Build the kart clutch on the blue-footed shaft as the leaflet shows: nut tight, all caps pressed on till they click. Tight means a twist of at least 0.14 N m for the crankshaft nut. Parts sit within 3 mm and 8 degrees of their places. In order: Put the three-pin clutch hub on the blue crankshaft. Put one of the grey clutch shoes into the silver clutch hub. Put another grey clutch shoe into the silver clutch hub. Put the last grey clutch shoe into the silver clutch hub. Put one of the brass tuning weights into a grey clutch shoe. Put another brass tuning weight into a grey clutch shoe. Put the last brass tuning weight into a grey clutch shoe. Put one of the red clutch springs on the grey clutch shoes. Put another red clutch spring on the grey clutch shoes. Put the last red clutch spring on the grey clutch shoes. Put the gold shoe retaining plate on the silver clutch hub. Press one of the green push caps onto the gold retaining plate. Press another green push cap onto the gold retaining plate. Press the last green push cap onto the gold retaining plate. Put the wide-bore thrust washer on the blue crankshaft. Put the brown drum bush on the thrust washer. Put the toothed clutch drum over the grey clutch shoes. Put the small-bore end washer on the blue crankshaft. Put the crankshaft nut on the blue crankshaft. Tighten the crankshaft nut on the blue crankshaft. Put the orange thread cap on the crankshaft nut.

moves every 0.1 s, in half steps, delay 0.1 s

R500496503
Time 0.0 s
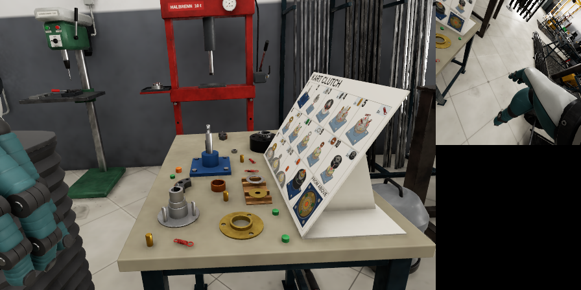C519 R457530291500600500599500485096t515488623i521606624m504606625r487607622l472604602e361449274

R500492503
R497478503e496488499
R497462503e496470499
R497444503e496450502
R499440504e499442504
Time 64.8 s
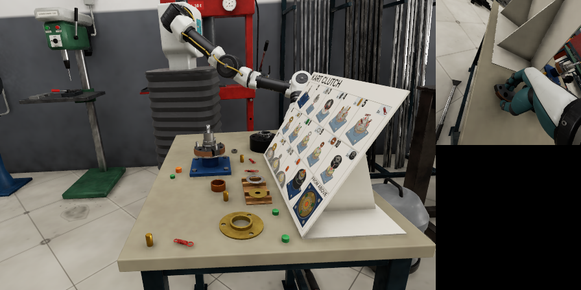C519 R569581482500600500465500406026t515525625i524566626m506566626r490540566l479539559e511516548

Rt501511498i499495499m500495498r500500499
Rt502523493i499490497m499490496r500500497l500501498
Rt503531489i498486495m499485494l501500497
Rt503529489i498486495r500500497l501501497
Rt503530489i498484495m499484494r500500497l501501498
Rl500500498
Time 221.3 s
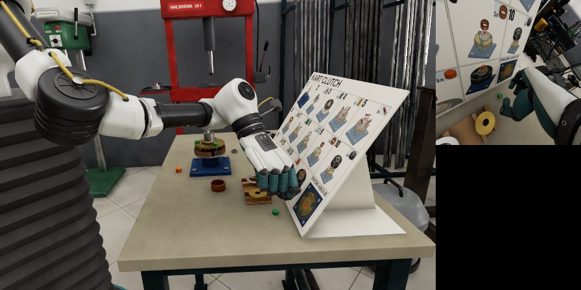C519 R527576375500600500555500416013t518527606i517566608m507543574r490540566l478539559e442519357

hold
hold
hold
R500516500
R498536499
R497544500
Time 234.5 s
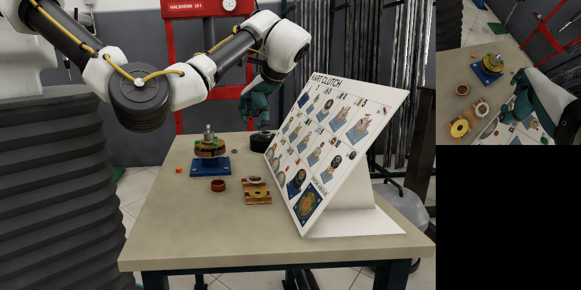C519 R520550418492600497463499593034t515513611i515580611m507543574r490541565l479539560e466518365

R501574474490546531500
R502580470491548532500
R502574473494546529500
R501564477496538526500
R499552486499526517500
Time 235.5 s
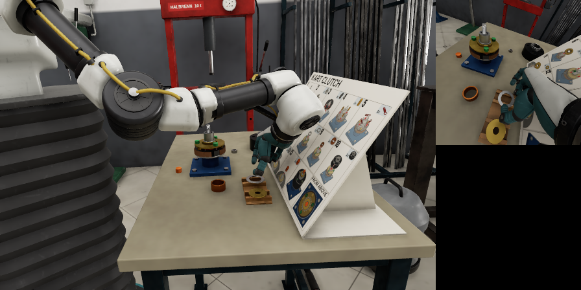C519 R520573411462593502505500600034t515513611i515580611m507543574r490541565l479539560e463521366

R497496500
R497508500
R497526500
R497540500
R497540500
R497530500
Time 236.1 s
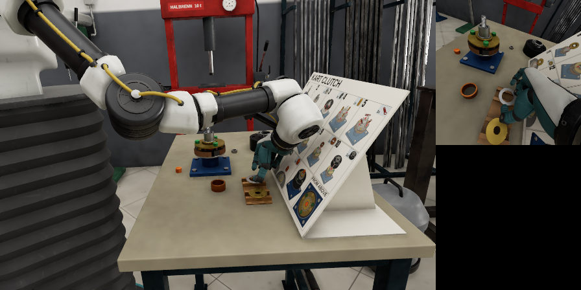C519 R520581410462592502505500600034t515513611i515580611m507543574r490541565l479539560e463522369

R499514502
hold
hold
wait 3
Rt501505496i501496496
hold
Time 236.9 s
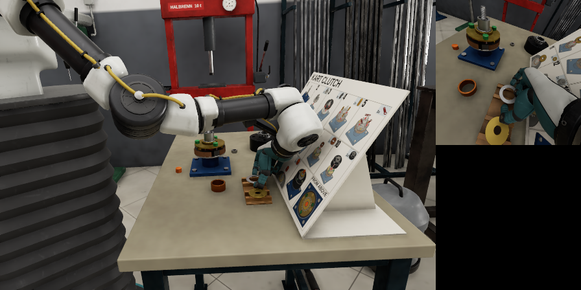C519 R520582411462593502505500600034t515513610i515580611m507543574r490541565l479539560e464522370

Ri501496498
Rt501505499i501495500
Rt501505500
Rt500501499i500499499
Rt500503499i500497498m500500499r500500499l500500499
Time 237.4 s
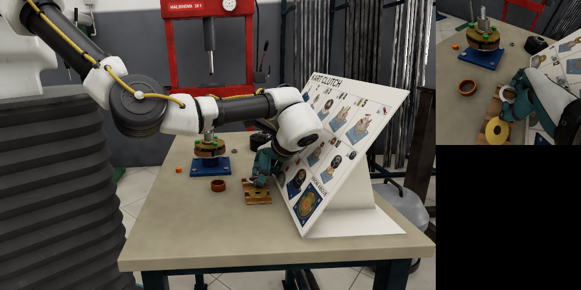C519 R520582411462593502505500600025t517519607i517575608m507543574r490541565l479539560e464522370

Ri500496498m500500497r500500497l500500498
Rt500504499l501500497
Rt500505499i501495499m500500497r500500497
Rm500500497r500500497l501501497
Rt500506499i501494499m500500497
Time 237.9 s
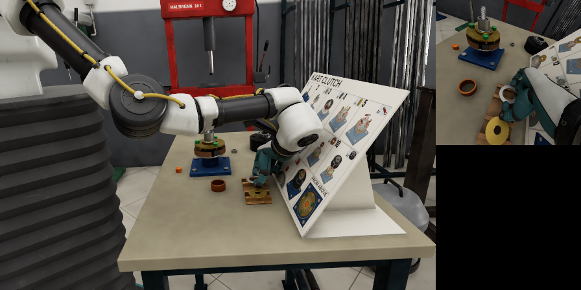C519 R520582411462593502505500600025t516519607i517575607m507543569r490541561l479539556e464522370

R497490500m500500497r500500497l500500498
R497478500m500500497l500500498
R494458498t500507498m500500497r500501497l500500498
R490436494500498500500
R477420493i501493498m500501498r499501498l500501498
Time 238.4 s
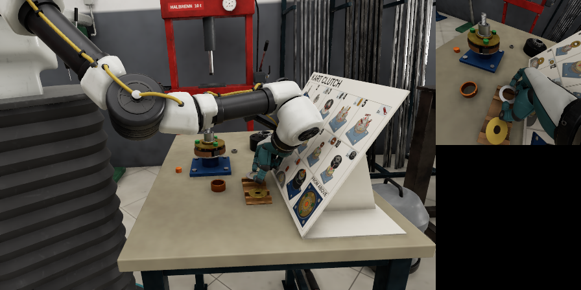C519 R520576410463593502505500600025t516519607i517575608m507543565r491541557l479540553e463521366

R456410499500496500500
R434410523500494500500
R419412552500494500500m500501499r500502499l500501499
R413418578502494501500
R414422587500494503500
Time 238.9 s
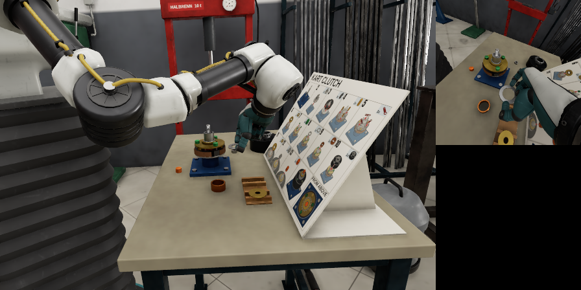C519 R505556417463593500501500600026t516519607i517575608m507545563r490543556l478541551e458519352

R420434592500494503500
R432452599
R445480593502496501500
R463510571
R479534543
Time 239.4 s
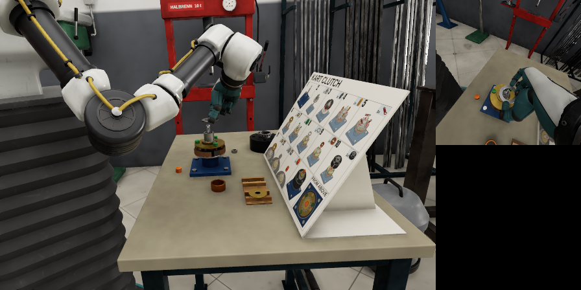C519 R490548439462593499497500600026t516519607i517575608m507545563r490543556l478541551e453530368

R492546519500498500500
R497540503
R498522499
hold
hold
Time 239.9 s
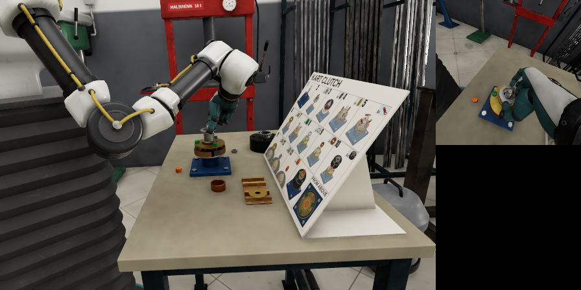C519 R490555441462593499496500600026t516519607i517575608m507545563r490543556l478541551e449534373

R498498506492500501500
R499500507482500503500
R501502508480500502500
R499502504484500500500
R499502502
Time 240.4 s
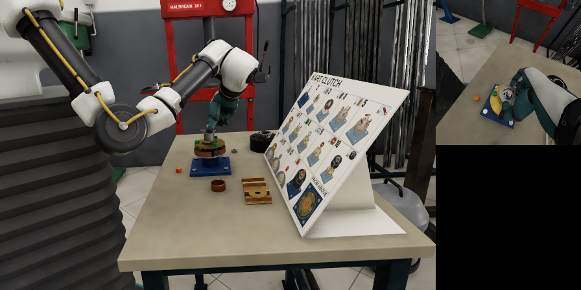C519 R490556441461591489496510599026t516519607i517575608m507545563r490543556l478541551e449535381

R497502500
R498502499
hold
R498500499
R497500497
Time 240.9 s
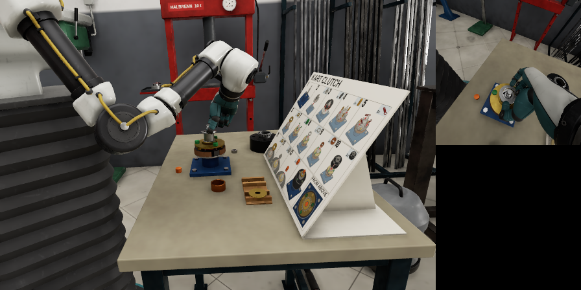C519 R490557441461591488496511599026t516519607i517575608m507545563r490543556l478541551e449535382

R497500497506500500500
R498500499513500500500
R497502500517500501500
R497502500517500501500
hold
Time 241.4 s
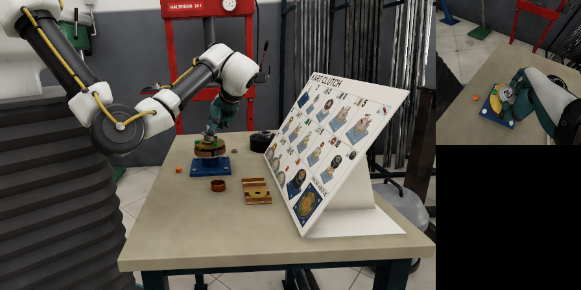C519 R490558441461592497496501600026t516519607i517575608m507545563r490543556l478541551e449535376

R499498502506500500500
hold
hold
hold
R497506500
R497514500
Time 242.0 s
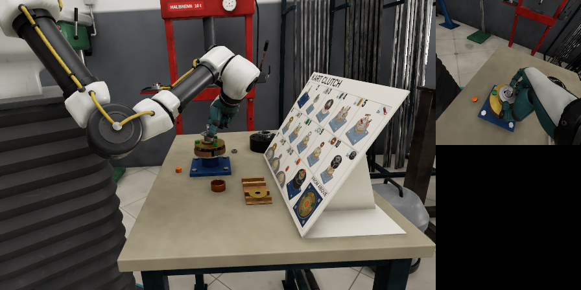C519 R490558441461592499496500600026t516519607i517575608m507545563r490543556l478541551e449534374

R497518500
R499514502
hold
hold
hold
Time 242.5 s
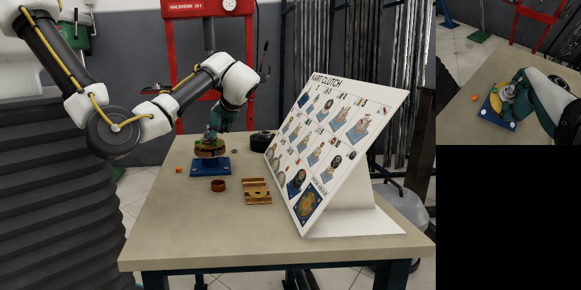C519 R490562441461592499496500600026t516519607i517575608m507545563r490543556l478541551e448535375

Rt500505499i501495498
Rt500502500i500498500
Rt500499500i500501500
Rt499497501i500503500
Rt499494504i499506503
Rm500499505r500498504l500500503
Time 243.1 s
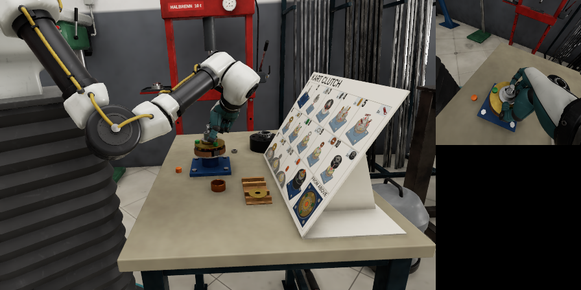C519 R490562441461592499496500600032t515515609i516580610m507545563r490543556l478541551e448535375

Rm500498507l500499503
Rt500499500m500498508r500498507l501498506
R497496500m500498505r500499504l500499503
R496482502m499499505r500500504l500500502
R496462502m499500505r500500502l500500502
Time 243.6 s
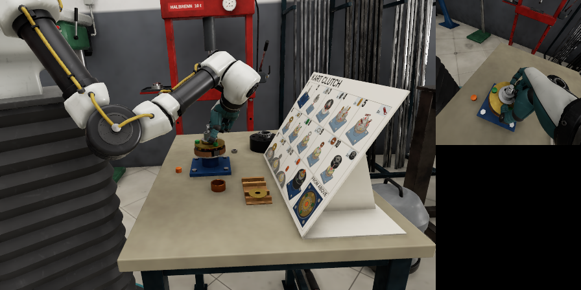C519 R490561441461592499496500600033t515513610i516581611m506542571r490541563l478540556e448535375

R496438502m500502505r500500502
R497424500m500502502r500500502
R497426500m500501500l501500501
R499438502l501500501
R499464502
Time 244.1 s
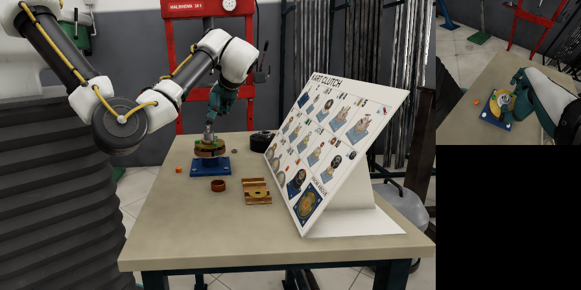C519 R490546441461592499496500600034t515513610i516581611m506544575r490541566l479540559e454531372

R499484502r500499500
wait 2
Rt500499501i500501502
Rt501495507i500506508m500501511
Rt502488512i503515513m499512532
Rt500481511i504520510m499541546
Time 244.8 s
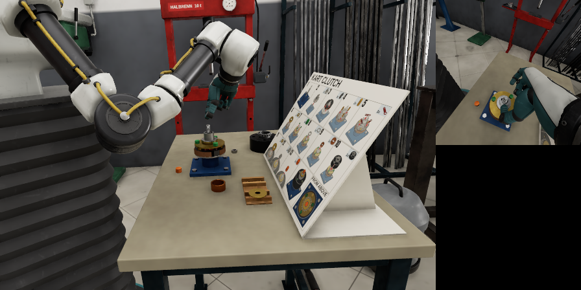C519 R490544441461592499496500600040t516510615i516586617m506543582r490540566l479540559e454530372

Rt498481506i507515504m501554537
Rt501488501i506507500m501548516
Rt499495500i504502500m501526502
Ri501501500
Rt499499500
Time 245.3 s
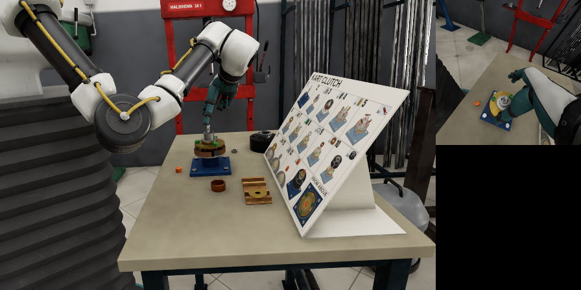C519 R490544441461592499496500600096t516488623i524606624m506604626r490540566l479540559e454530372

hold
R488500495501496498500t500511501i500489501m500489500
R473508482502488494500t500514501i500488501
R456518465502480488500t500514501i500488500m500489500
R446526452501472483500i500489500m500489500
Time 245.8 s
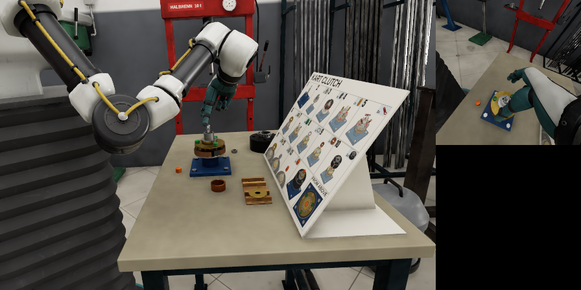C519 R487545439463593498491499600082t515498624i523594625m506596626r490540566l479540559e452530367

R452524436504462480500i500488500m500488500
R472520421508450475500t500502498i500489500m500488500
R497518414510444472500t500509500i500496500m500495500
R517524415513442472500t500507500
R534536426512450476500t500504500i500497500m500497499
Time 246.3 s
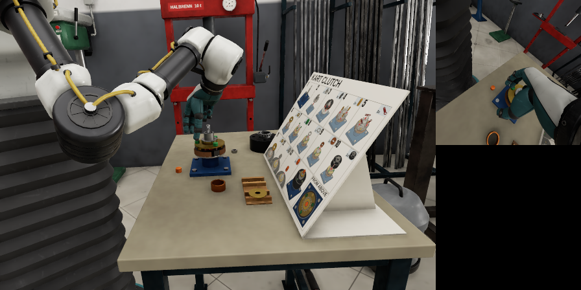C519 R481552421484599493456499590056t515509625i523580626m506581626r490540566l479540559e451520345

R546550439510460482500t500502500i500498500m500497500
R553560453508470488500t499500500i501500500m500499500
R556564461508474491500t500505500i500498500m500498500
R544558472506482492500t500503500i500499500m500499500
R529550485502488494500t500504500i500497500m500498500
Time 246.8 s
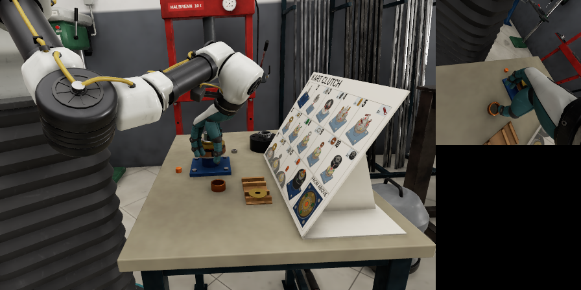C519 R494566408498600500431499572048t515515625i524578626m506578625r490540566l479540559e451520346

R512534495501494496500t500501500i500501500m500501500
R503516500i500501500
hold
hold
R499516502
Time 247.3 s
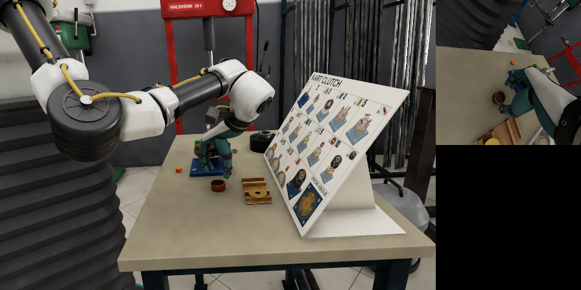C519 R496571407500600500429500570048t515516625i524578626m506579625r490540566l479540559e450523348

R500536500
R499546502
R499538502
R499522502
hold
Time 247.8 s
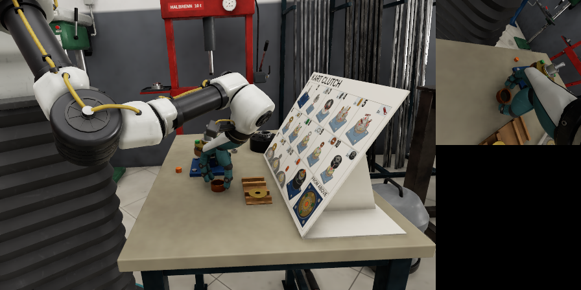C519 R496580406500600500429500570048t515516625i524578626m506579625r490540566l479540559e448527353

hold
hold
Rt500505500i500495500m500495500
hold
Rt500505500i500495500m500495500
Rt500505500i500494500m500495500
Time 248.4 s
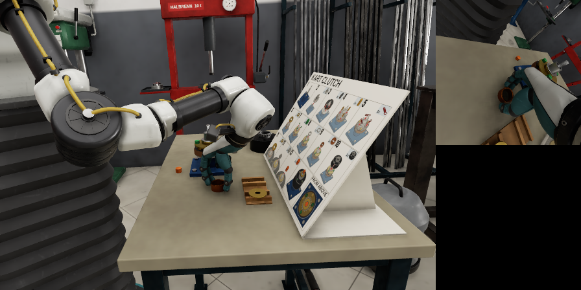C519 R496580406500600500429500570038t515520625i524573626m506574625r490540566l479540559e448527353

Rt500505500i500494500m500495500
Rt500505500i500494500m500495500
R499498502t500504499i500498499m500499499
Rt501512497i499495498m500496498r500501498l500500499
Rt502520495i499492498m500492497r500500497l500500497
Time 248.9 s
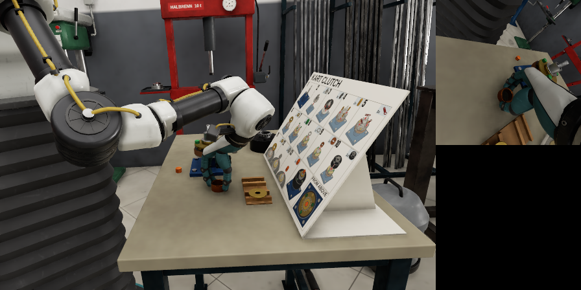C519 R496580406500600500429500570033t515522625i524570626m506571625r490540566l479540559e448527353

Rt502521494i499490497m500491497r500500497
Ri499489497m500490497r500500497l501500498
Rr500500497l501501498
Rr500500497l501501498
Rr500500497l500500498
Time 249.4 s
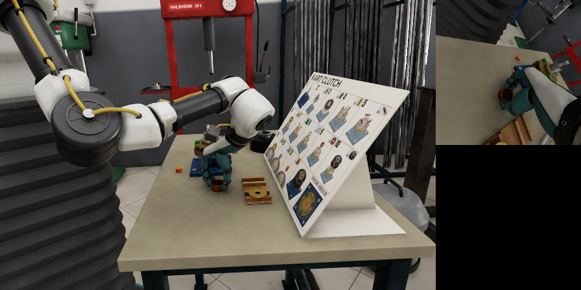C519 R496580406500600500429500570030t515524624i525569625m506570625r490540561l479540555e448527353

R499484502r500500497l500500498
R499462502
R503440497500508500500i498489498r500501498l500501498
R508428491500524500500
R508422496500540500500
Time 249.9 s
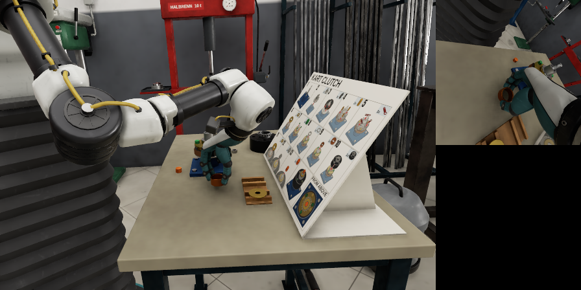C519 R497573406500600500431500573030t515524624i524569625m506570625r491541557l479541552e450521346

R506416515500554500500r499501499l500501499
R497410547500560500500
R488408576502560501500
R480410598502558501500r500502499
R478414607502558501500
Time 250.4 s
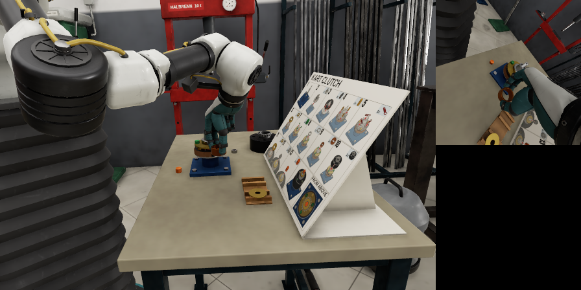C519 R497553415500600500469500595030t515524624i524569626m506570625r490542556l478542551e454508336

R476428603500554500500
R478454588500548500500
R477476577500542500500
R480498561500534500500
R483520545500524500500
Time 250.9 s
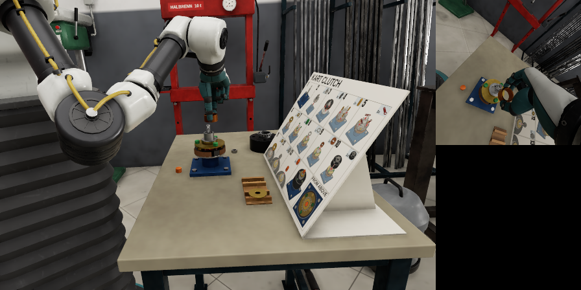C519 R492541436500600500509500600030t515524624i524569626m506570625r490543556l478542551e445534364

R488540527498514499500
R492550512
R497540503
hold
R499502502500500500500
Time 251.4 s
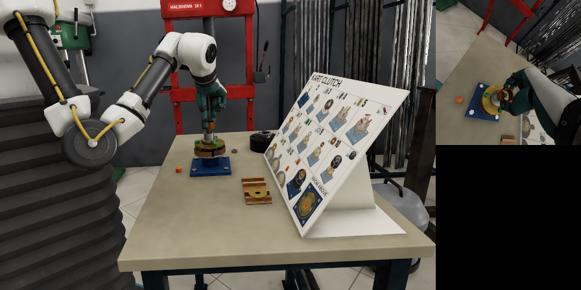C519 R490550441500600500518500598030t515524624i524569626m506570625r490543556l478542551e435541374

hold
hold
hold
R499498502
R499504502
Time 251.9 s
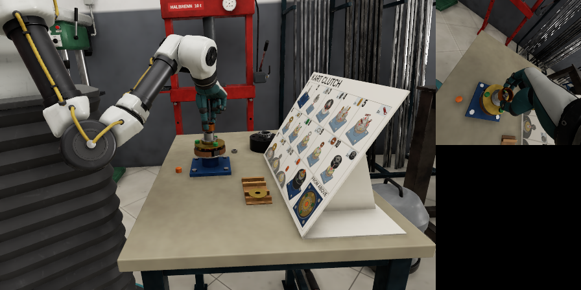C519 R490550441500600500518500598030t515524624i524569626m506570625r490543556l478542551e435541374

R496510502
R496512502
R496510502
R499504502
hold
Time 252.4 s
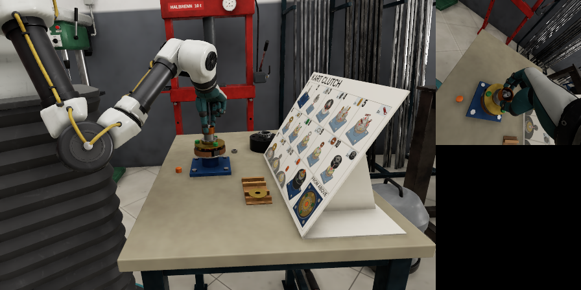C519 R490553441500600500518500598030t515524624i524569626m506570625r490543556l478542551e433541374

hold
R499508502
R499518502
R499522502t503519495i498488497
R497514503
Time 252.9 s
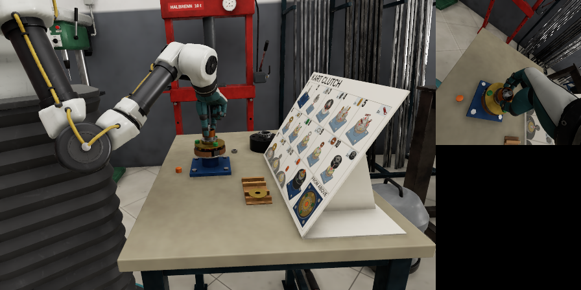C519 R490556441500600500518500598030t515524624i524569626m506570625r490543556l478542551e431542374

R497506503
hold
hold
R497498500
hold
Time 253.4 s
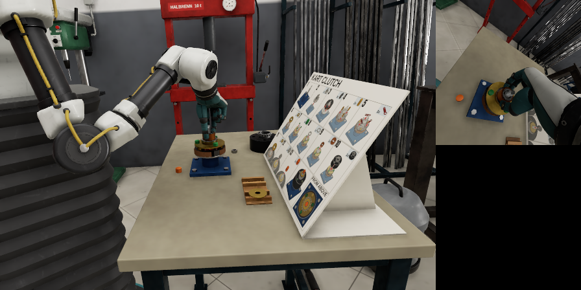C519 R490557441500600500518500598030t516524624i524569626m506570625r490543556l478542551e431542375

Rt501510498i499494499m500495499
Rt500499500i500499500m500499500
Rt500498500i500502500m500502500
Rt500496500i500504500m500504500
Rt500491500i500512500m500510500r500499502l500499501
R499498502t500484500i500517500m500517500r500496503l501497503
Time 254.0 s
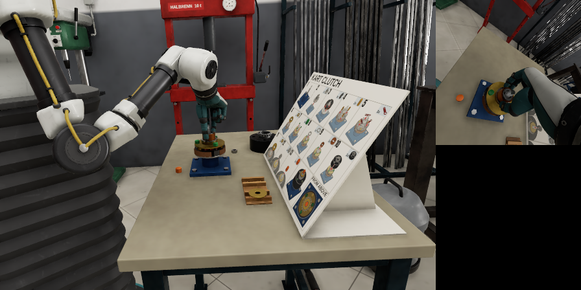C519 R490557441500600500518500598038t515520624i524573626m506574625r490543556l478542551e431542374

Rt500487500i500513500m500512500r500499505l500499504
Rt500493500r500499504l500499503
Rr500501505l500499506
hold
R499486502r500501503
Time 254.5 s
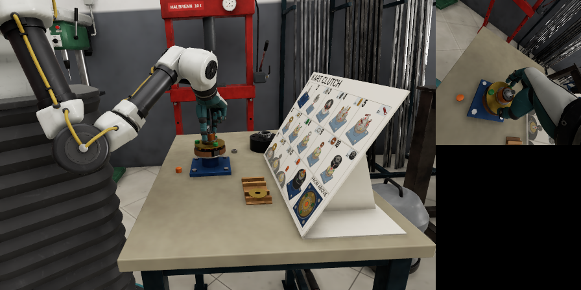C519 R490557441500600500518500598066t515506625i524588626m506587625r490541563l478539557e431542374

R499468502r500500502
R505446507i500499500
R514430517r500499501
R539436538r500499501
R569462564
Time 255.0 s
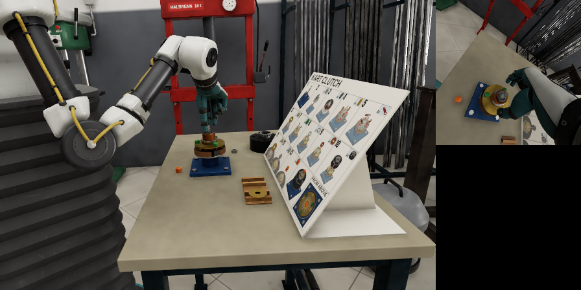C519 R492547442500600500518500598066t515506625i524587626m506587625r490541565l478539559e438540380

R592486583
R603496589500498500500
R603500589
R600504587
R595514583
